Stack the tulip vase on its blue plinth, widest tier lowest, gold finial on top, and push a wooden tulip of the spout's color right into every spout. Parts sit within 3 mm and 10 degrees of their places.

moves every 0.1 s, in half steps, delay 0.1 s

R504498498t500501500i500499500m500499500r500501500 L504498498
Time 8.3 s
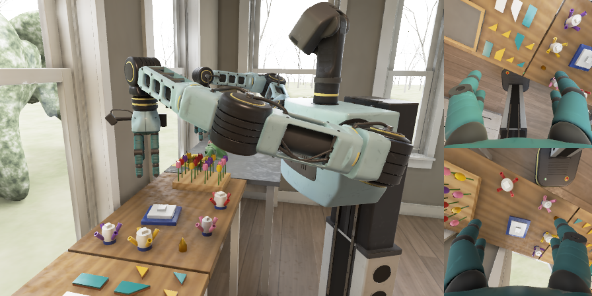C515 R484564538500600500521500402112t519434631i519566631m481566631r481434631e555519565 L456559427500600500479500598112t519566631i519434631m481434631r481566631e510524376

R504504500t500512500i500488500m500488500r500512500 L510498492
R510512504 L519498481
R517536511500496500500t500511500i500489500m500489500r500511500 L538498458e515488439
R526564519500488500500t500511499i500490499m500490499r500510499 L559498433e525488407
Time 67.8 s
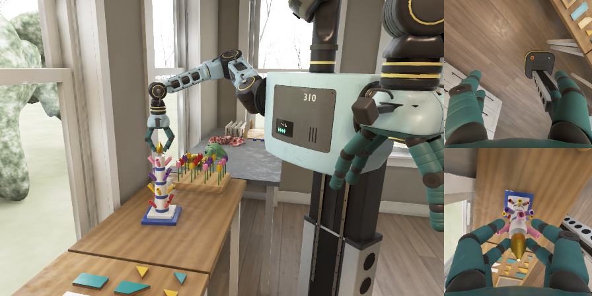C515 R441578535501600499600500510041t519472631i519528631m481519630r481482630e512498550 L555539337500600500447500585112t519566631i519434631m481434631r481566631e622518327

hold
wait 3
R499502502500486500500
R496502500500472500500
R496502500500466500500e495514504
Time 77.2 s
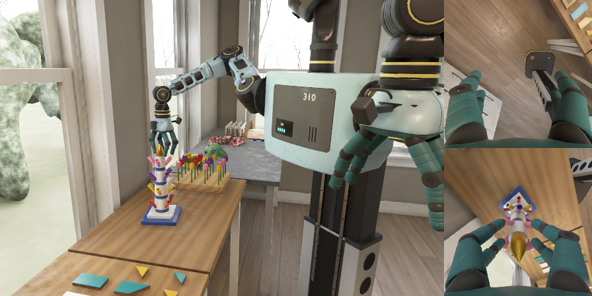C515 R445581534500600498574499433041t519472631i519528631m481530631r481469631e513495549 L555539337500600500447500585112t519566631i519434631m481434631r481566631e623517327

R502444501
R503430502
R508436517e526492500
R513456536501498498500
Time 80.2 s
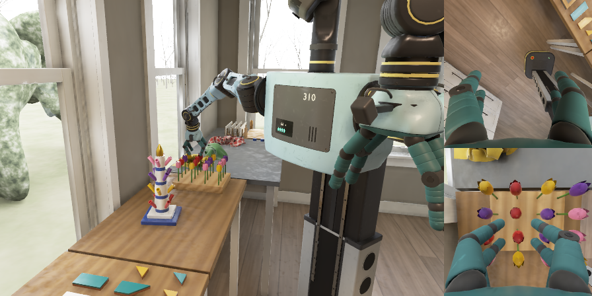C515 R470606622508594533598500478041t519472631i519528631m481530631r481470631e509516554 L555539337500600500447500585112t519566631i519434631m481434631r481566631e623517327

R499528497
R499546497
R499554497
R501550498
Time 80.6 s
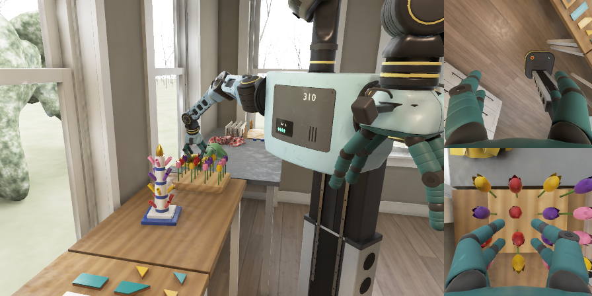C515 R470611622508594533597500478041t519472631i519528631m481530631r481470631e507519553 L555539337500600500447500585112t519566631i519434631m481434631r481566631e623517327

R500536500
R500520500
hold
R501502498
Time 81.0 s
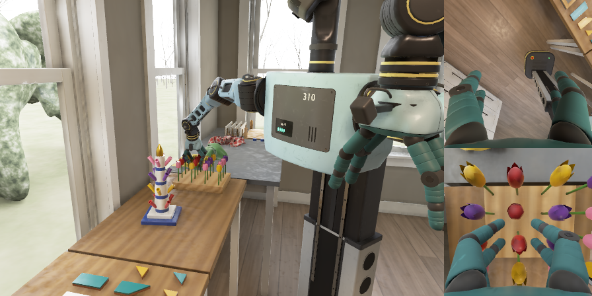C515 R470618622508594533597500478041t519472631i519528631m481530631r481470631e503524552 L555539338500600500447500585112t519566631i519434631m481434631r481566631e623517327

hold
hold
hold
Rm500488501r500511501
hold
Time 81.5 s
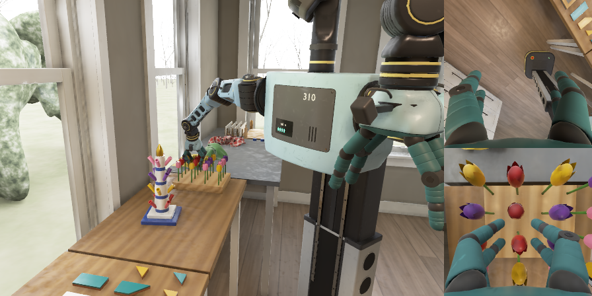C515 R469618622508594533598500478041t519472631i519528631m481530631r481470631e503525552 L555539337500600500447500585112t519566631i519434631m481434631r481566631e623517327

Rm500489500r500512500
hold
Rm500496499r500505499
Rm500494499r500507499
Rm500491498r500510498
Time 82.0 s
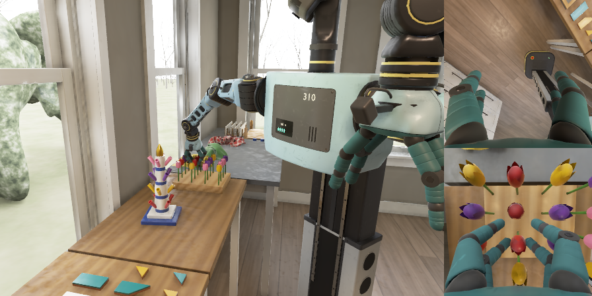C515 R469618622508594533598500478041t519472631i519528631m481520632r481481632e503525552 L555539337500600500447500585112t519566631i519434631m481434631r481566631e622517327

Rm500489497r500512498
Rm500487496r500513497
Rm500484495r500514496
Rm500482494r500515494
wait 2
Re512506503
Re526514507
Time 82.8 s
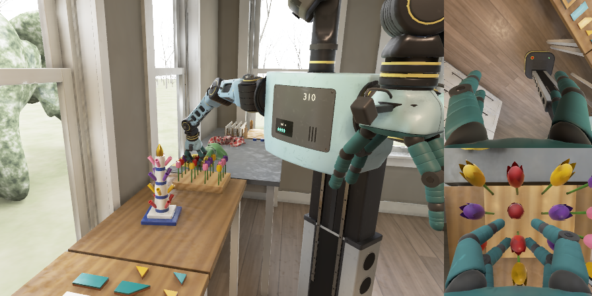C515 R469618622508594533598500478041t519472631i519528631m481518632r481482632e503525552 L555539337500600500447500585112t519566631i519434631m481434631r481566631e622517327

Re537522509
Re540530508
R502498501e535532505
Re534538502
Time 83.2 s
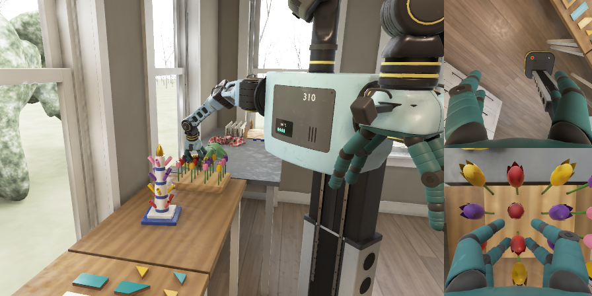C515 R469618622508594533598500478041t519472631i519528631m481518632r481482632e508528553 L555539337500600500447500585112t519566631i519434631m481434631r481566631e622518327

R503494499e531534503
R503482499e528518504
R503462499
R503430499
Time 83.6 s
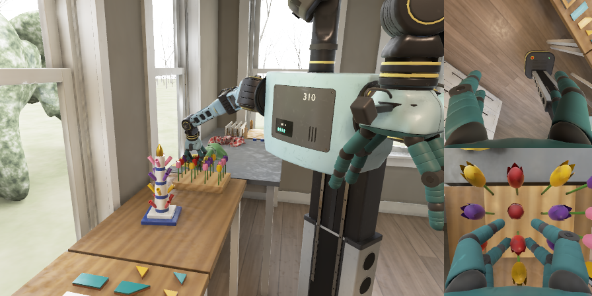C515 R469617622508594533598500478041t519472631i519528631m481518632r481481632e513533554 L555539338500600500447500585112t519566631i519434631m481434631r481566631e622517327

R502400497
R499376494
R494364487e540442508
R486362477e534446502 Le502500501
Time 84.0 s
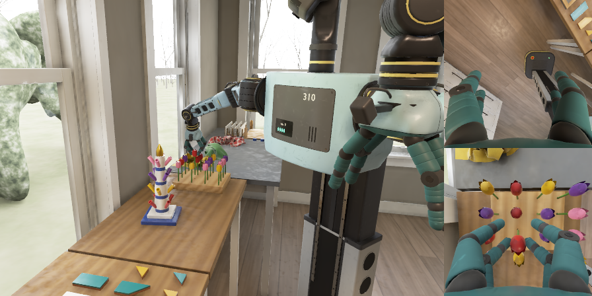C515 R470603622508594533597500478041t519472631i519528631m481518632r481481632e519525556 L555539338500600500447500585112t519566631i519434631m481434631r481566631e622517327

R479366466e526448500
R472372451e521452497
R464380437e512456496
R455392422e503462495
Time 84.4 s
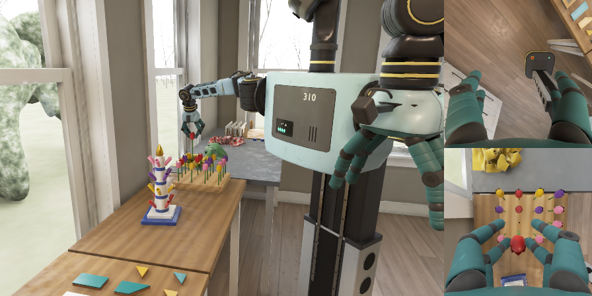C515 R466579617507594534598501478041t519472631i519528631m481518632r481481632e525516556 L555539338500600500447500585112t519566631i519434631m481434631r481566631e622518327

R451406410e493470496
R444422398e483478497
R440438389e476486497
R435454381
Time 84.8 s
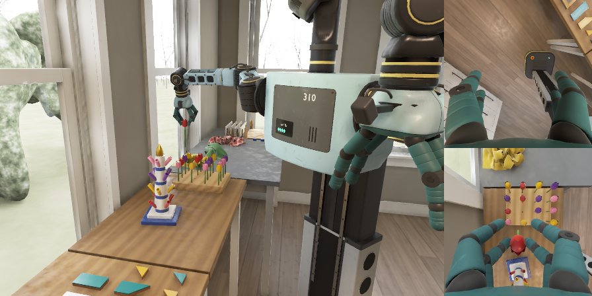C515 R458562603507594534598501478041t519472631i519528631m481518632r481481632e525510555 L555539337500600500447500585112t519566631i519434631m481434631r481566631e622518327

R434470376
R434486373
R434500373
R434512373e435514490
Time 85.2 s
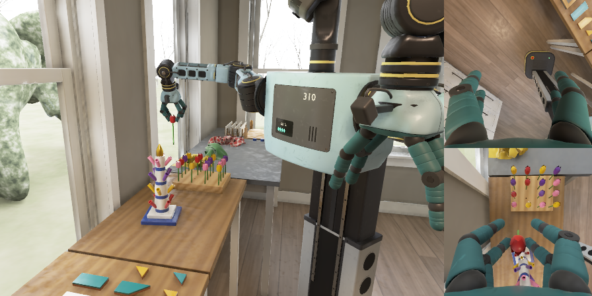C515 R447555583507594534597501478041t519472631i519528631m481518632r481481632e519509555 L555539337500600500447500585112t519566631i519434631m481434631r481566631e623517327

R435520374e426520486
R437530375e424526482
R439536376e424526478
R441544380e424528474
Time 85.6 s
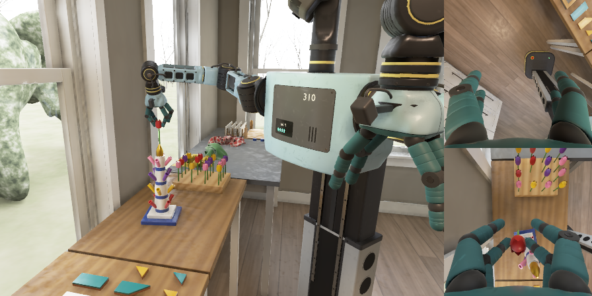C515 R435558561508594534598500478041t519472631i519528631m481518632r481481632e507512552 L555539337500600500447500585112t519566631i519434631m481434631r481566631e622518327

R447548386500498500500e423528468
R453550399499490497500e429530467
R460546413502482494500
R470538431502472489500
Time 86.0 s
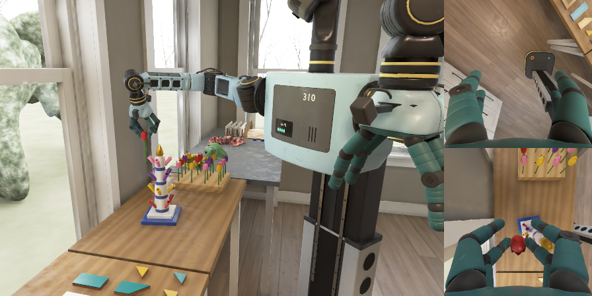C515 R425566541508594534598499479041t519472631i519528631m481518632r481481632e493517547 L555539337500600500447500585112t519566631i519434631m481434631r481566631e622518327

R479530447502464485500
R483526456502458482500
R484526462503456481500
R484526462504456479500
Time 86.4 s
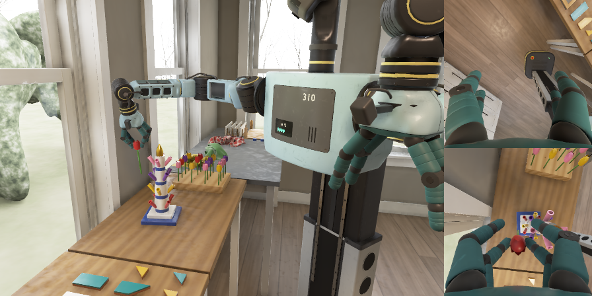C515 R421572531509592537600491498041t519472631i519528631m481518632r481481632e485521542 L555539337500600500447500585112t519566631i519434631m481434631r481566631e623518327

R485528464504456479500
R486528463504456479500
R486528463504458479500
R487530464502458478500
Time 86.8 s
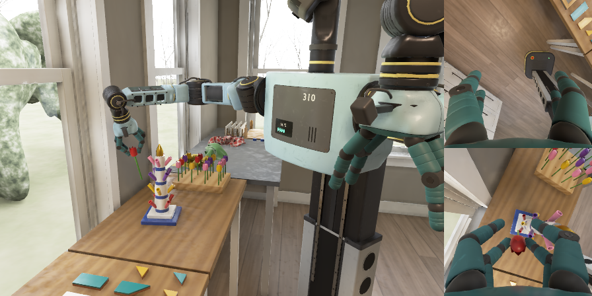C515 R417577524511590542595478524041t519472631i519528631m481518632r481481632e479525537 L555539337500600500447500585112t519566631i519434631m481434631r481566631e623518327

R486530465502458478500
R488532466503458476500
R488532466503458476500
R490534468503458476500
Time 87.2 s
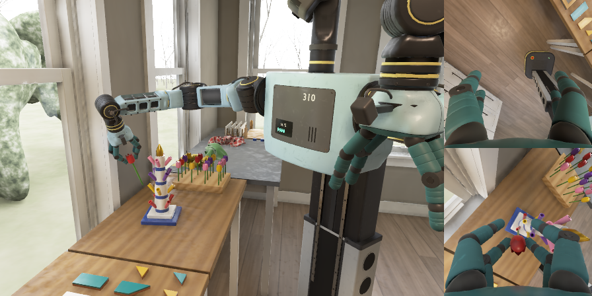C515 R415583518512588546582465546041t519472631i519528631m481518632r481481632e474528531 L555539337500600500447500585112t519566631i519434631m481434631r481566631e623518327

R490534468502458475500
R490536470502458475500
R492538471502460475500
R494540472502460475500
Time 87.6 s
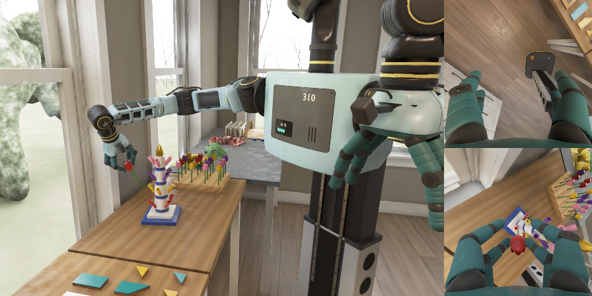C515 R413589513514585551562453563041t519472631i519528631m481518632r481481632e470532524 L555539337500600500447500585112t519566631i519434631m481434631r481566631e623518327

R496540476500462474500
R498540480502464475500
R502542485501468477500
R507544493501476484500
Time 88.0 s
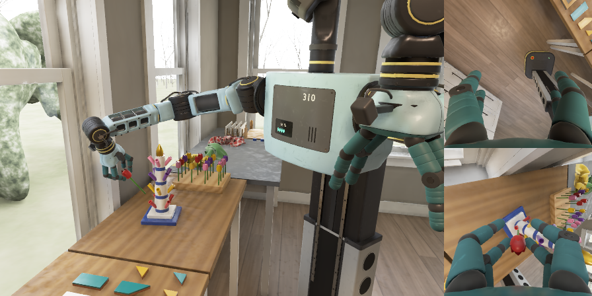C515 R411596509515582555537444574041t519472631i519528631m481518632r481481632e467535518 L555539337500600500447500585112t519566631i519434631m481434631r481566631e623518327

R512542500500484488500
R513532506
R512520507499496497500
hold
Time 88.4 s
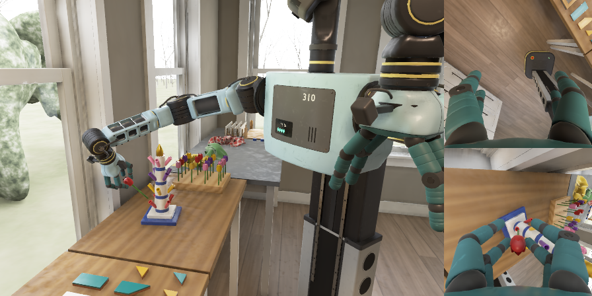C515 R413603508515581557523441577041t519472631i519528631m481518632r481481632e467538515 L555539337500600500447500585112t519566631i519434631m481434631r481566631e623518327

hold
hold
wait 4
R502502501499500502500
R502504504496500502500
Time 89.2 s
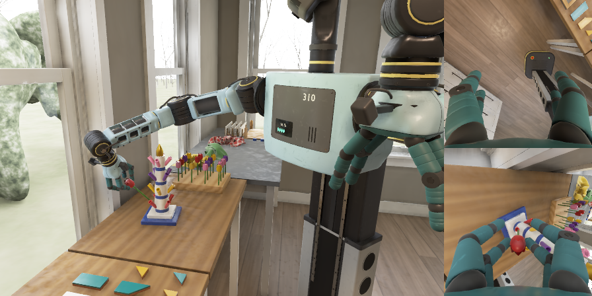C515 R413605509515581557523441577041t519472631i519528631m481518632r481481632e467538516 L555539337500600500447500585112t519566631i519434631m481434631r481566631e623518327

R506510506
R511514509
R516522512
R518526516
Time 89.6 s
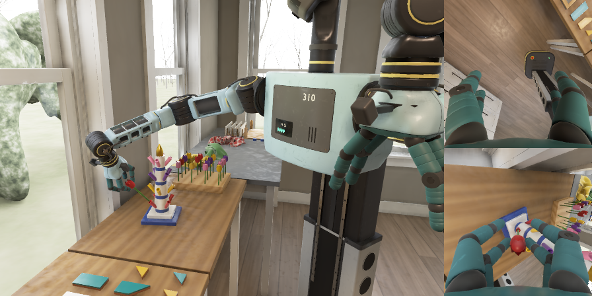C515 R414606509515582556523442578041t519472631i519528631m481518632r481481632e468539517 L555539337500600500447500585112t519566631i519434631m481434631r481566631e623518327

R518528516
R516524515
R512518510
R510512506
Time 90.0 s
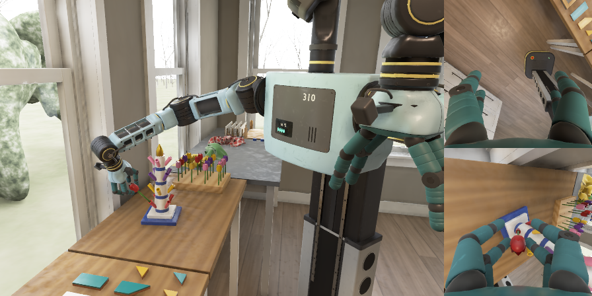C515 R416611512515582556523442578041t519472631i519528631m481518632r481481632e469539520 L555539337500600500447500585112t519566631i519434631m481434631r481566631e623518327

hold
R503502502
hold
hold
hold
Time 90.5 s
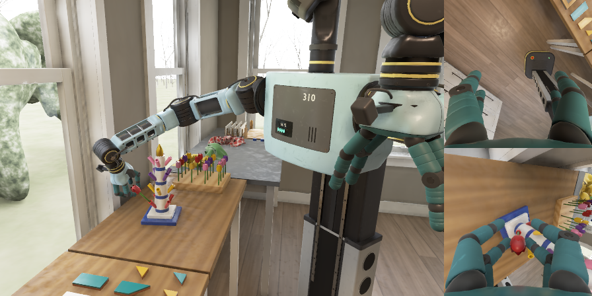C515 R417613513515582556523442578041t519472631i519528631m481518632r481481632e470540520 L555539337500600500447500585112t519566631i519434631m481434631r481566631e623518327

Rm500509500r500490500
Rm500512500r500488500
Rr500488500
Rm500510499r500491499
Rm500503499r500498499
